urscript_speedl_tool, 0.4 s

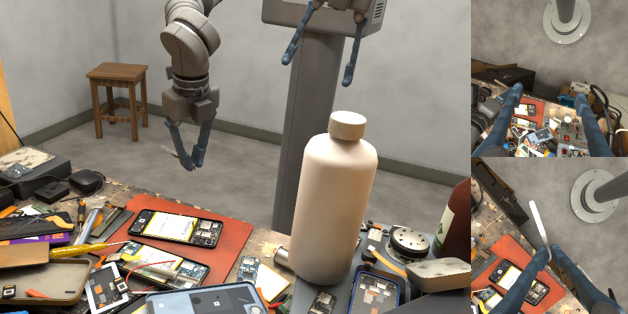R -66 381 695, 0 99 14, 78 -9 62, 5. L 167 186 736, -17 98 9, 92 19 -35, 105. Camera 455, 3 47 88, 100 -6 0

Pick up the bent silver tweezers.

speedl(in_tool([0.044, -0.003, -0.017, -0.18, 0.08, 0.67]), a=5) # right
rq_move(255) # right
speedl(in_tool([-0.015, -0.069, 0.053, 0.37, 0.04, -0.13]), a=5) # left
rq_move(57) # left
